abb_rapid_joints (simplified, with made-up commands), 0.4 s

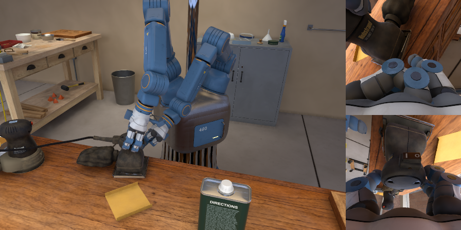R joints -6 20 -41 112 -42 43 19, 348 -483 128, -12 -39 -91, 94 -33 2, 69, tips 0 -48 115, 15 44 117, -16 43 117. L joints -52 71 5 99 -20 -27 52, 291 -408 43, 15 -83 -53, -90 10 -42, 0, tips 0 20 119, 15 11 51, -15 12 50. Torso joints 155. Camera 1096 -740 613, -78 44 -45, 49 87 1
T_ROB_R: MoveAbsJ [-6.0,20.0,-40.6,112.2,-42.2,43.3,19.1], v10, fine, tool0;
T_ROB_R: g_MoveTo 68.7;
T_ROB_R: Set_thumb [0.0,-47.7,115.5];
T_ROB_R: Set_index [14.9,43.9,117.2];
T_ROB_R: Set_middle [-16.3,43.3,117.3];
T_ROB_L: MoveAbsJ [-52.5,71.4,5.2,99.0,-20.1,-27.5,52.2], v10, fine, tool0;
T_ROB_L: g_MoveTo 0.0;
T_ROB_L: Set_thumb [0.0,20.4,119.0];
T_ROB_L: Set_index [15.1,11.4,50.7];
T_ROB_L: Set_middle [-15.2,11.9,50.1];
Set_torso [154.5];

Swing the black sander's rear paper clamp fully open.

T_ROB_R: MoveAbsJ [-5.6,20.8,-40.5,112.4,-41.7,43.3,19.2], v10, fine, tool0;
T_ROB_R: g_MoveTo 54.2;
T_ROB_R: Set_thumb [0.0,-26.1,111.2];
T_ROB_R: Set_index [10.0,23.9,113.3];
T_ROB_R: Set_middle [-9.4,24.2,113.3];
T_ROB_L: MoveAbsJ [-49.7,75.2,6.9,91.1,-23.7,-21.1,52.9], v80, fine, tool0;
T_ROB_L: g_MoveTo 2.9;
T_ROB_L: Set_index [14.4,-5.9,33.0];
T_ROB_L: Set_middle [-15.1,-6.5,31.3];
